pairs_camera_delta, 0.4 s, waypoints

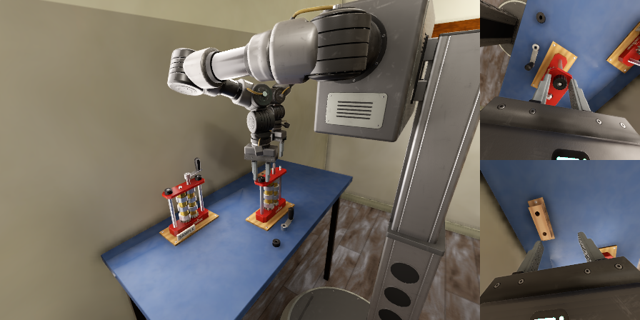R 180 -37 1144, 4 93 36, 75 20 -62, 68. L 79 64 810, 5 93 37, -92 -10 38, 35. Base. Camera 553, -5 -93 -37

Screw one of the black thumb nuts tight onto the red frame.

R: position x=+0 y=+0 z=+0 | L: grip=-21 | base forward=+0 left=+0 turn_left=+0.0
